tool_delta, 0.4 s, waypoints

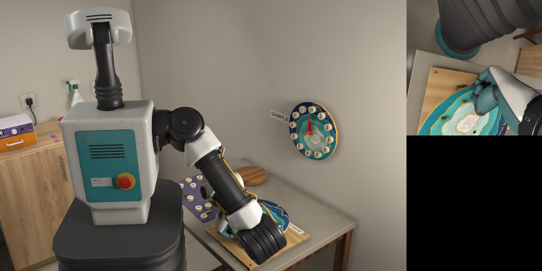R 90 874 1090, 55 81 22, -82 57 -7, 0, tips 22 43 80, 20 37 110, 5 39 111, -11 46 116, -22 38 61. Base. Camera 1729, -1 41 91, 100 4 0

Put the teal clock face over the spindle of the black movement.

R503513518501500501500t500501501i499489487m500487484r500496498l500500501 B500500500
